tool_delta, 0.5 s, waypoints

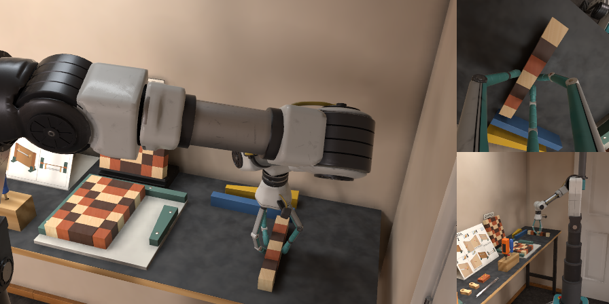R 120 849 926, 0 100 0, -97 0 26, 33, tips 0 -38 200, 14 8 200, -13 8 199. Base. Camera 878, 1 53 85, 100 -2 0

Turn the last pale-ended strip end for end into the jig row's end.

R500500500500500500483t500529495i499487498m501488498 B500500500
